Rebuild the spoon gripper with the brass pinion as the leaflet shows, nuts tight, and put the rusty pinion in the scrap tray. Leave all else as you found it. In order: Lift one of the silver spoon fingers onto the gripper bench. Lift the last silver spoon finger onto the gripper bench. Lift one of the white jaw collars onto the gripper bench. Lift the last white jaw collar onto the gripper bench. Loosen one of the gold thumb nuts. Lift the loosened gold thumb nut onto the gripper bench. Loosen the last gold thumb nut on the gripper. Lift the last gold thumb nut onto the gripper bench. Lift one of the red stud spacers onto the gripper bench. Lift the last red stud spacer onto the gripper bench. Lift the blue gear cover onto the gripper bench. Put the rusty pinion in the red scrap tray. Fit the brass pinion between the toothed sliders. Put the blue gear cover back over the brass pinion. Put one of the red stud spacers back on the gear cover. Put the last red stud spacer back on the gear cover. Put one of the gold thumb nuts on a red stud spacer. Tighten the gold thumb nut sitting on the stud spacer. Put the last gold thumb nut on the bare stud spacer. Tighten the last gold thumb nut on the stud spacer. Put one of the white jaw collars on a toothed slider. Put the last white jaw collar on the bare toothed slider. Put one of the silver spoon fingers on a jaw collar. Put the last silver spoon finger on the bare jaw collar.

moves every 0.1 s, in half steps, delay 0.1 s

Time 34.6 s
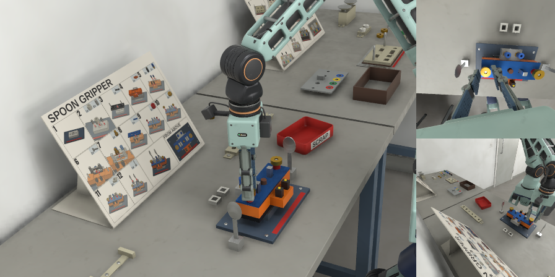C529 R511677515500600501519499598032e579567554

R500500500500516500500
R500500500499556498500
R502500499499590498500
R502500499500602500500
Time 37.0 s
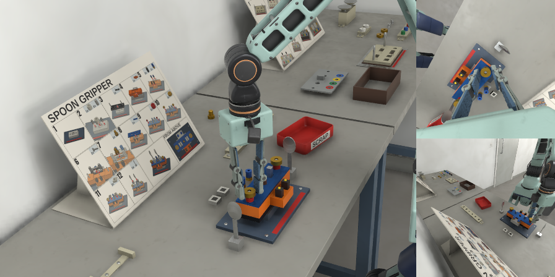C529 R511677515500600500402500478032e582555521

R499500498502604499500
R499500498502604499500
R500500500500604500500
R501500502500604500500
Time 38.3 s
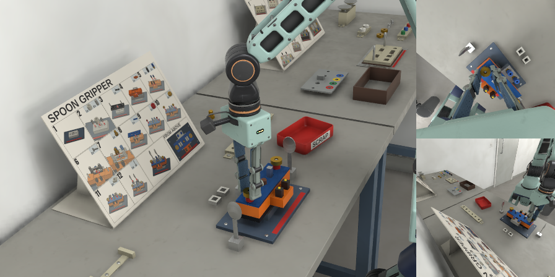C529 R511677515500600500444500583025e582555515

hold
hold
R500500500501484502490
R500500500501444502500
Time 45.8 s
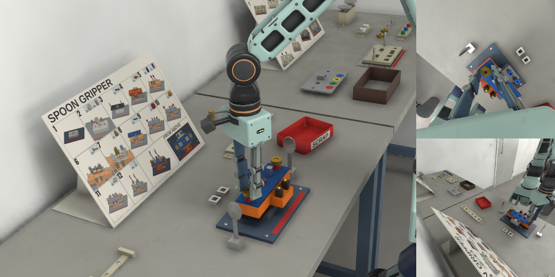C529 R511677515500600500444500583032e583555515

R500500500502498499486
hold
R500500500500500500500
hold
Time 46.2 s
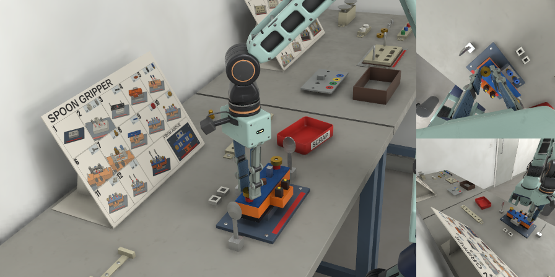C529 R511677515500600500443500582025e582555515

hold
hold
R500500500500490500490
R500500500500452500500
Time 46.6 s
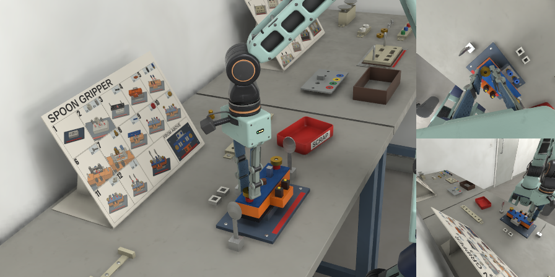C529 R511677515500600500443500582025e582555515

R500500500500414500500
R500500500500400500500
R502500499500394500500
R502500499500396500500
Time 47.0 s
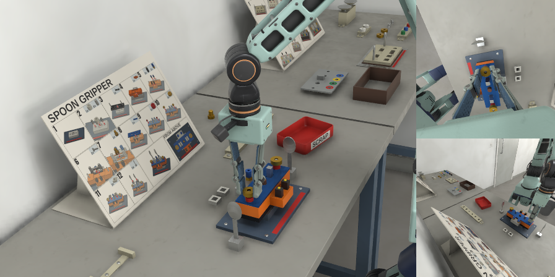C529 R511677515500600500403500524025e582555518

R502500499499394498500
R500500500499396498500
R500500500500396500500
R500500500500394500500
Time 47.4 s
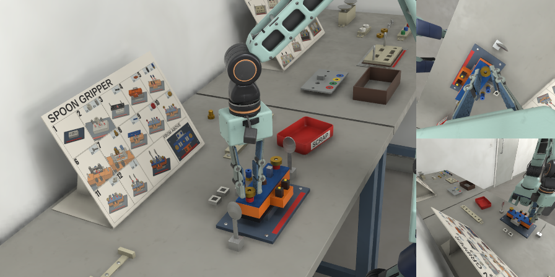C529 R511677515500600500414500449025e582556521

R502500499499394498500e499502524
R502500499499396498500
R502500499500396500500
R500500500500396500500
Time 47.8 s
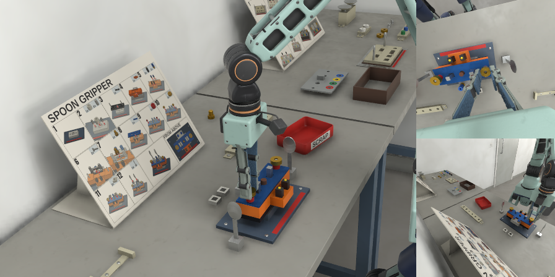C529 R511677515500600500476500403025e582556525

R500500500500396500500
R500500500500398500500
R501498502500394500500
R501498502500396500500
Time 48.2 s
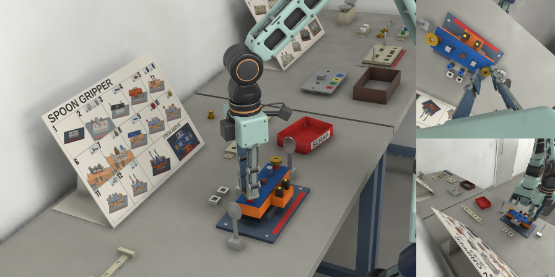C529 R511677515500600500552500414025e582557529

R501498502500396500500e497508531
R498498501500394500500
R498498501500394500500
R498498501500396500500
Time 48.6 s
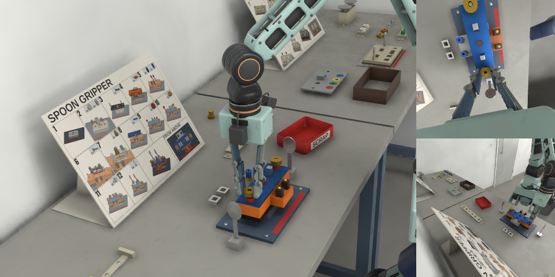C529 R511677515500600500597500477025e582558536

R500498500500398500500
R500498500500394500500
R500498500500394500500
R500498500500394500500
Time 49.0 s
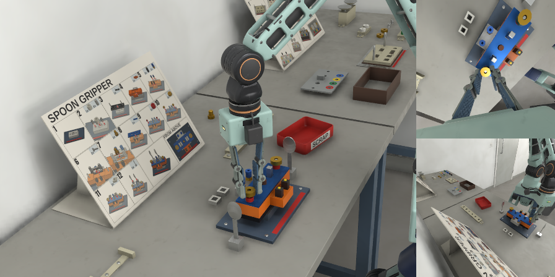C529 R511677515500600500585500552025e581561542

R500498500500396500500e494522546
R500498500498396501500
R499498498497408500500
R499498498500444500500
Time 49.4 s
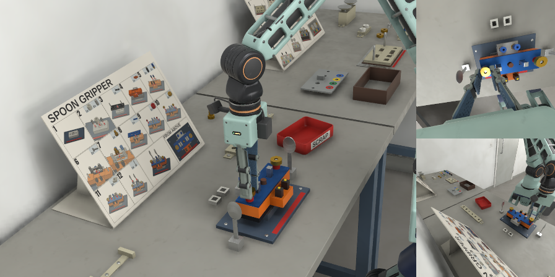C529 R511677515500600500535500594025e580565550

hold
hold
R500498497500500500510
R500498497498500501507
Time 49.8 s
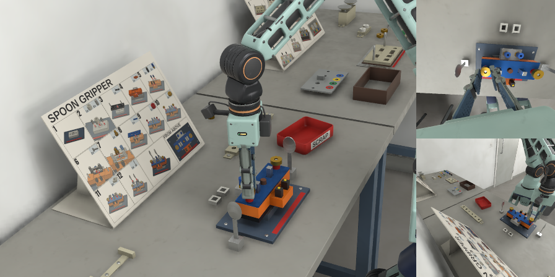C529 R511677515500600501518499598026e579567553

hold
hold
hold
R501500502502528499500
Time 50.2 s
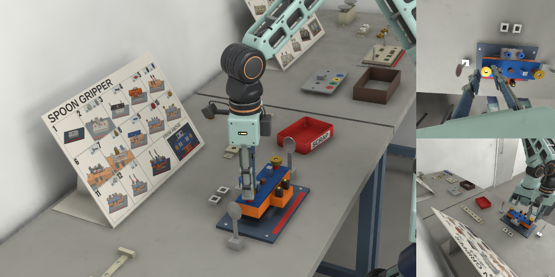C529 R511676515499600500518500598032e580566553

R501500502500570497500
R500500500500596500500
R500500500500604500500
R500500500500606500500
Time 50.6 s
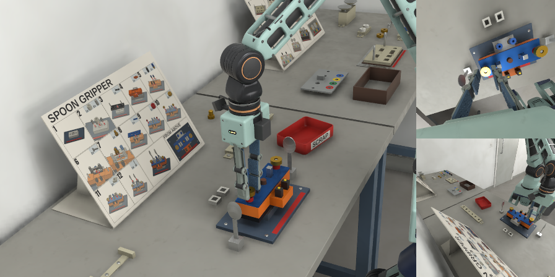C529 R512677515500600500573500568032e581562545

R498500501500604500500
R500500500502602499500
R500500500502604499500
R500500500500604500500
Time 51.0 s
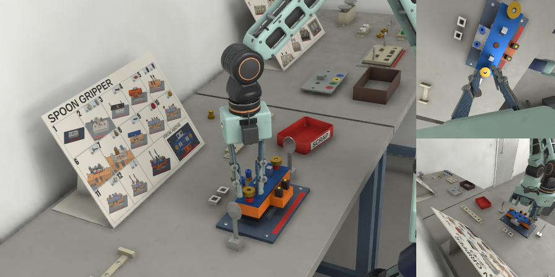C529 R511677515500600500600500497032e581559537

R501500502500606500500
R500500500500604500500
R500500500500604500500e502496480
R500500500500604500500
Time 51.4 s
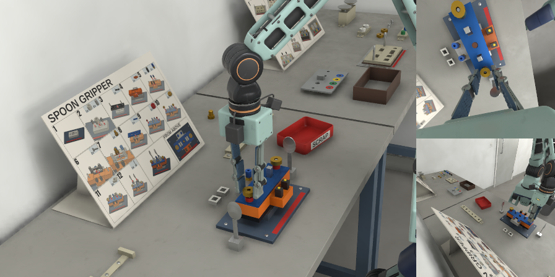C529 R511677515500600500568500427032e582557531

R501500502500604500500
R500500500500604500500
R500500500502604499500
R500498500502604499500
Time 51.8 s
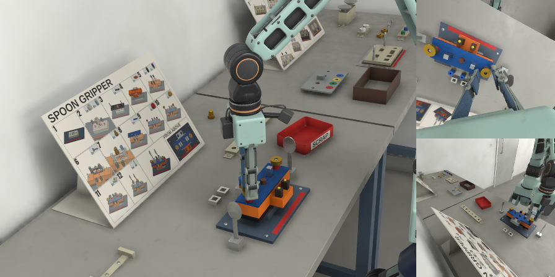C529 R512677515500600500497500400032e582556526

R500498500500606500500
R500500500500604500500
R500502500500606500500
R500500500500604500500
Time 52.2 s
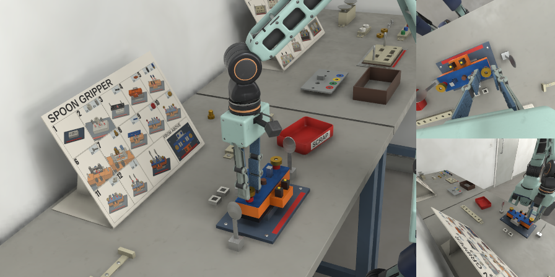C529 R511677515500600500427500432032e582556522

R500500500500604500500
R500500500500604500500
R500500500500604500500
R500500500500604500500e501500492
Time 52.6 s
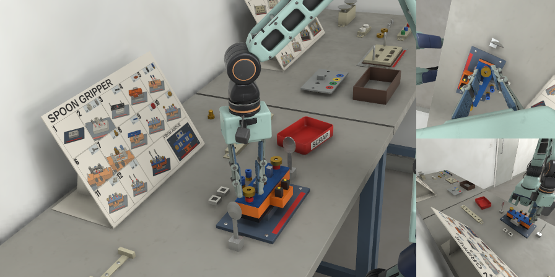C529 R511677515500600500400500503032e583555518

R500500500500606500500
R500500500502606499500
R500500500502602499500
R500500500500574500500
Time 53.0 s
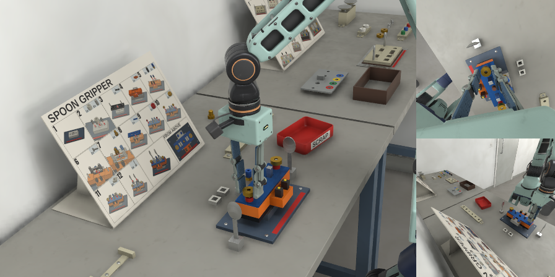C529 R511677515500600500425500566032e583555517

R500500500500534500500
hold
hold
R500500500500500500486
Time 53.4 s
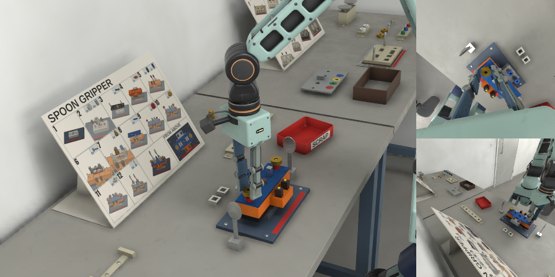C529 R511677515500600500444500583032e582555515

hold
hold
R500500500
hold
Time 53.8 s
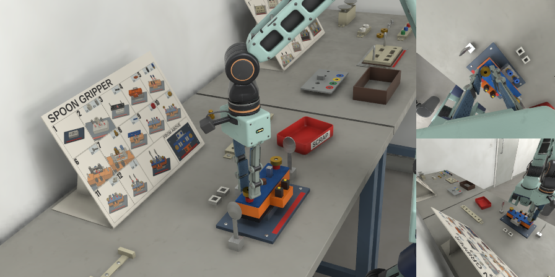C529 R511677515500600500444500583025e582555515

hold
R500500500500490500490
R500500500500452500500
R500500500500414500500
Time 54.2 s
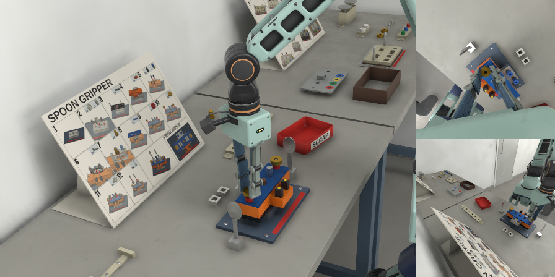C529 R511677515500600500438500578025e582555515

R500500500498398501500
R500500500498396501500
R500500500500396500500
R502500499500396500500
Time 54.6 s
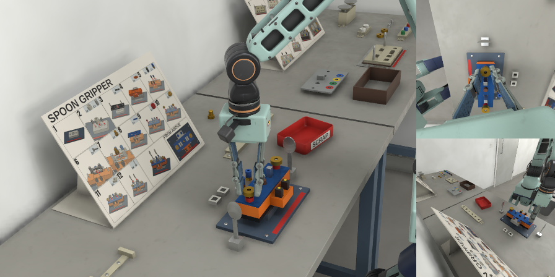C529 R511676515500600500400500505025e582555518

R502500499500394500500
R502500499500396500500e499500521
R500500500500396500500
R500500500500396500500
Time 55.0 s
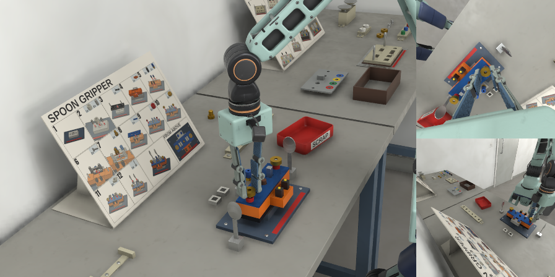C529 R511676515500600500420500440025e582556521

R500500500500396500500
R501500502499398498500
R501500502499396498500
R501500502500396500500
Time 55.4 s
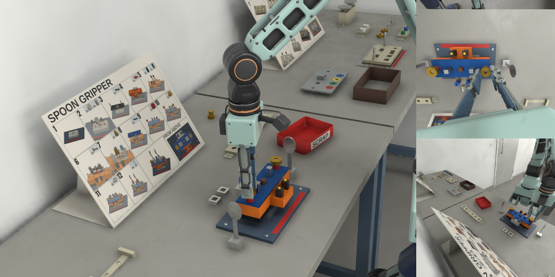C529 R511676515500600500495500400025e582556526

R501500502498394501500
R501500502500394500500
R501500502500396500500e498508530
R501500502499396498500
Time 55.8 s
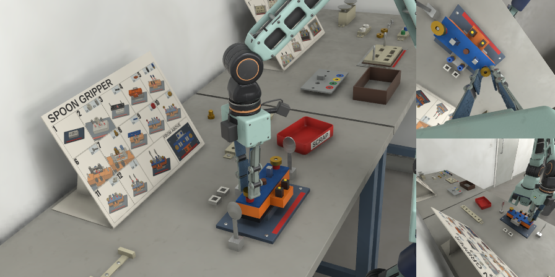C529 R511676515500600500560500420025e582557529

R501500502500394500500
R501500502500394500500
R501500502500396500500
R498500501500396500500
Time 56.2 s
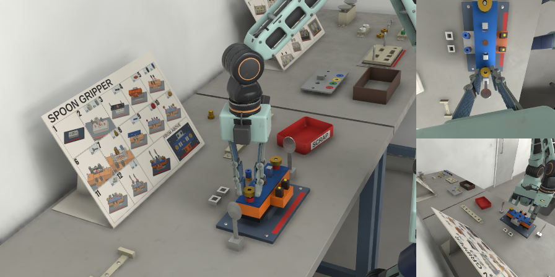C529 R511676515500600500599500486025e582558535

R498500501500396500500
R498500501500396500500
R500500500500394500500
R500500500500394500500
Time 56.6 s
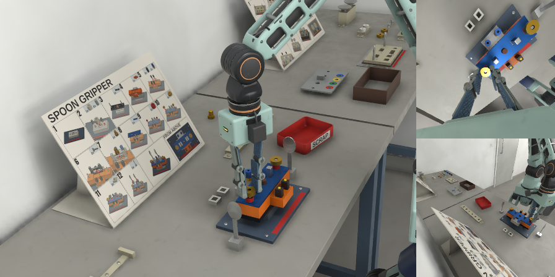C529 R511676515500600500574500568025e581562544

R500500500500396500500e494524549
R500498500498406501500
R500498500498442501500
hold
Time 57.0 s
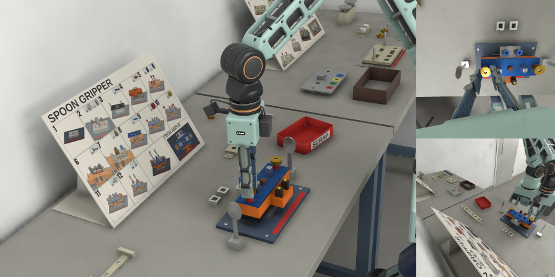C529 R511676515500600500522500598025e580565552

hold
R499500498500500500510
R499500498500500500507
hold
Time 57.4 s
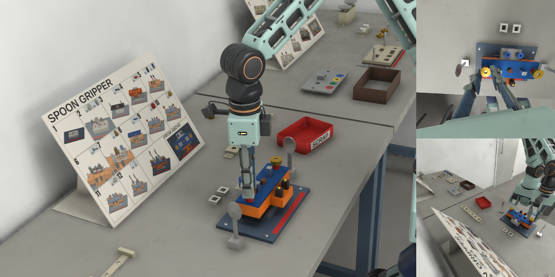C529 R511676515500600501518499598034e579566552

hold
hold
R500500500499528498500
R501500502499570498500
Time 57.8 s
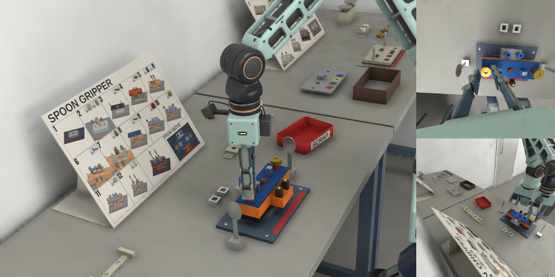C529 R511676515500600500526500597032e580566552

R500500500500598500500
R502500499500602500500
R500500500500602500500
R500500500502604499500
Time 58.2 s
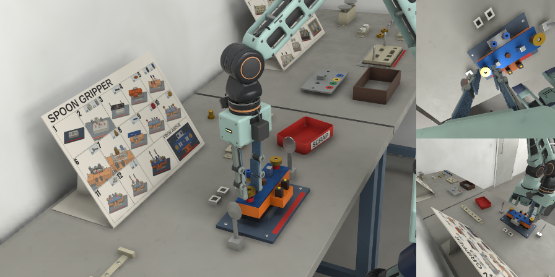C529 R511676515500600500585500553032e581561543

R500498500502604499500
R500498500500604500500
R500500500500604500500
R500500500500604500500
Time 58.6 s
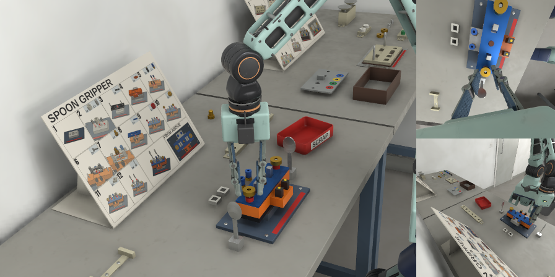C529 R512676515500600500597500478032e582558535

R500500500500606500500
R501500502502604499500
R500500500502606499500
R500500500500606500500e500496484
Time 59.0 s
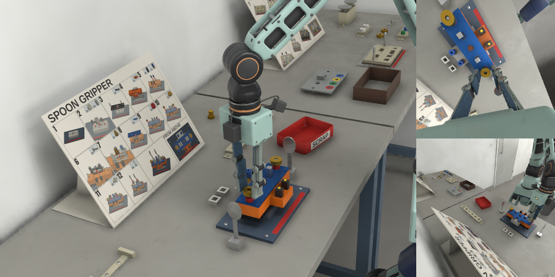C529 R511676515500600500561500421032e582557530

R500500500500604500500
R498500501500602500500
R499500498500604500500
R500500500500606500500
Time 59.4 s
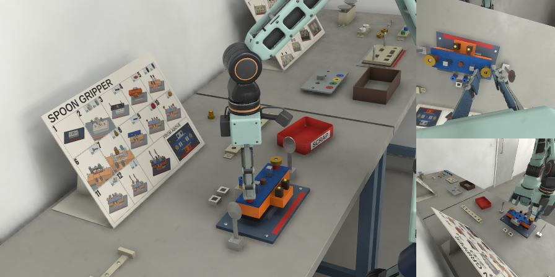C529 R511676515500600500477500403032e582556525

R501500502500604500500
R500500500500604500500
R500500500500604500500
R500500500502604499500
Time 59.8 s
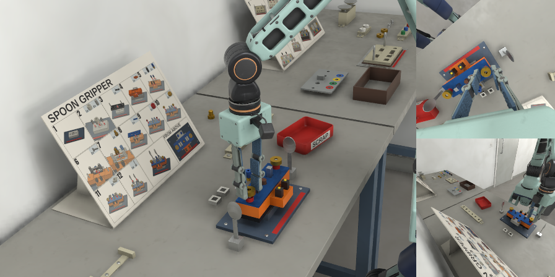C529 R511676515500600500415500447032e583555521

R500500500500604500500
R500500500500604500500
R501500502500604500500
R500500500500604500500
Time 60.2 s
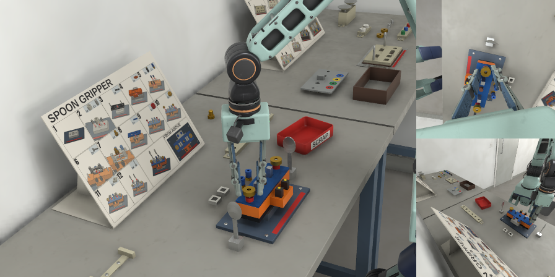C529 R511676515500600500401500512032e583555518

R500500500500606500500e501500492
R500500500502604499500
R500500500500576500500
R500500500500534500500
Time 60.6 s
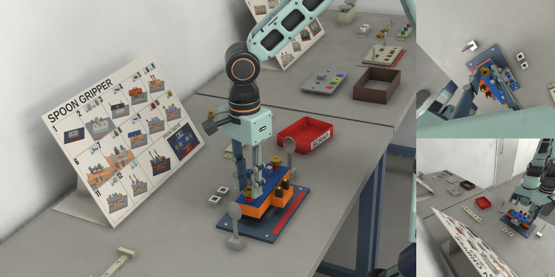C529 R511676515500600500441500581032e583555515

hold
R500500500
R500500500500500500486
hold
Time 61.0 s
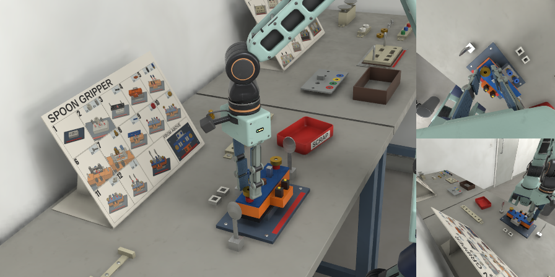C529 R511676515500600500444500583032e583555515

R500500500
hold
hold
hold
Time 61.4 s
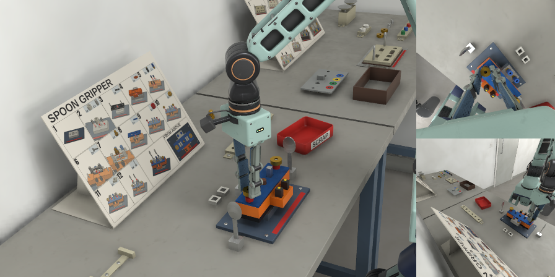C529 R511676515500600500444500583025e583555515

R500500500500498500490
R500500500500470500500
R500500500500428500500
R500500500500402500500
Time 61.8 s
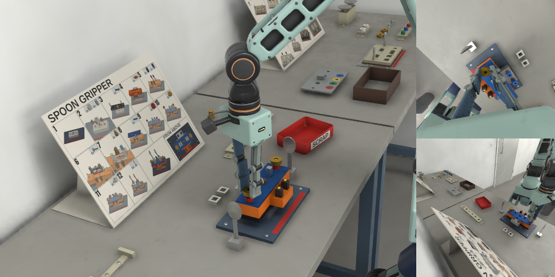C529 R511676515500600500425500566025e583555516

R500500500500394500500
R500500500500392500500
R500500500500390500500
R502500499500390500500
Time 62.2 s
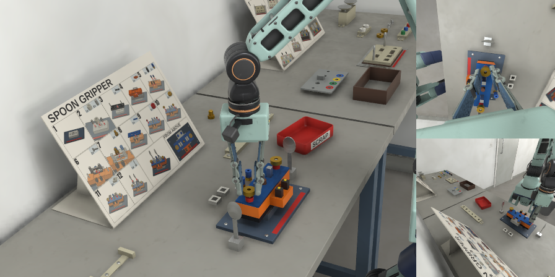C529 R511676515500600500400500491025e582555519

R502500499500392500500
R502500499500394500500
R500500500498394501500e502502524
R500500500498392501500
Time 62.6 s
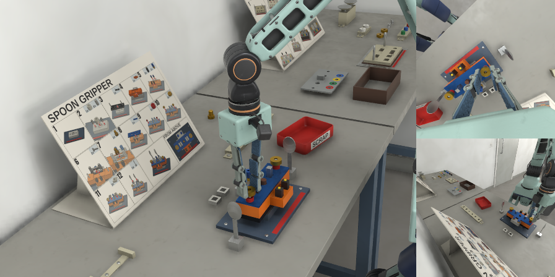C529 R511676515500600501437500422025e583556523

R500500500499392498500
R501500502499394498500
R501500502500394500500
R501500502500392500500
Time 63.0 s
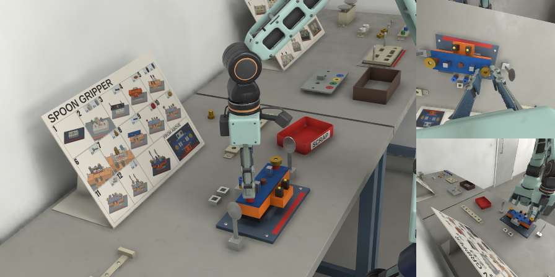C529 R511676515500600500513500401025e582556527

R501498502500390500500
R501498502500392500500
R501498502500392500500
R501496502500394500500e500508531
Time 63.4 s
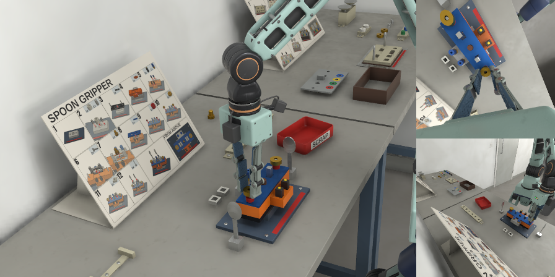C529 R511676515500600501582500442025e582557531

R500496503499394498500
R500496503499394498500
R500496500500392500500
R500496500500390500500
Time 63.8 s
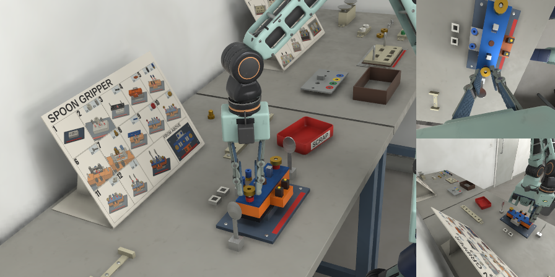C529 R511676515500600500600500508025e582559537

R500498500500392500500
R500500500498420501500
R500500500498464501500
hold
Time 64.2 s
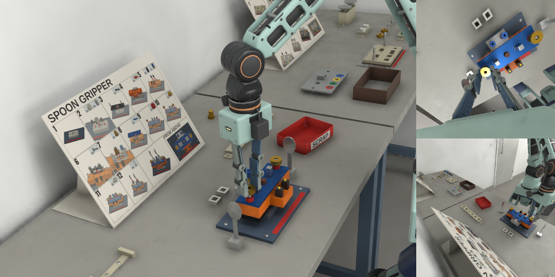C529 R511675515500600500574500567025e582561543

hold
hold
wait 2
R500484500500506500500
R497470500502518499500
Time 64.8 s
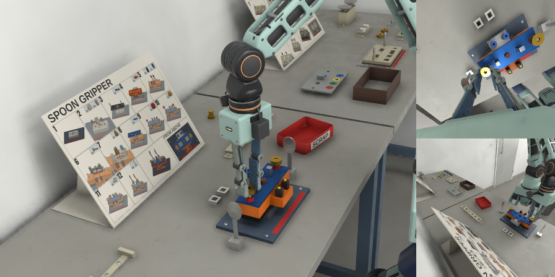C529 R511674515500600500574500567025e582561543

R487464503502544499500
R472470507500570500500
R450480515499588498500
R434492520500598500500
